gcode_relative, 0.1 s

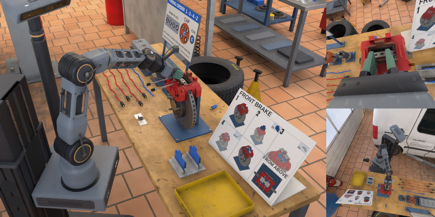R 439 395 311, 72 40 -57, 48 -88 0, 25. Base. Camera 477 -884 1034, -7 81 -58, 100 8 -1

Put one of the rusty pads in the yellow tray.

G91 G1 X-0.4 Y0.0 Z15.2 A0.0 B0.0 C0.0 S0.2
